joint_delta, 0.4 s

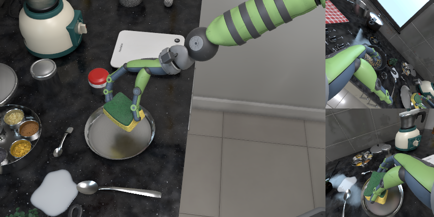R joints -10 33 -12 93 36 2 4, 814 -178 110, 36 59 -72, 85 -52 0, 78, tips 15 -7 143, 23 85 144, 6 87 144. L joints 11 5 1 113 62 15 -6, 664 274 235, 45 -79 -42, -76 -58 28, 118, tips 15 27 141, 23 -110 144, 6 -110 144. Torso joints 366. Camera 643 372 851, 8 -60 -80, -99 -13 0

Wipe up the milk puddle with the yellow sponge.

R194651140447594526726497t500502500i500498500m500498499 L500500500500498500502500
